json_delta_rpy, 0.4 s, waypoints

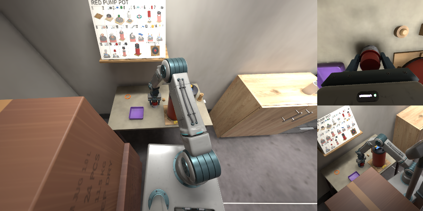R 576 210 732, 0 1 -100, 8 -100 -1, 62. Base. Head 2 54. Camera -4 153 1512, 58 2 -81, 4 -100 0

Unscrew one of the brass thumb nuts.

{"arm": {"position": {"x": -0.4, "y": -0.7, "z": 12.7}, "rotation": {"roll": 0.1, "pitch": 0.0, "yaw": 0.0}, "grip": 0.68}, "base": {"forward": 0.1, "left": 0.0, "turn_left": 0.0}}
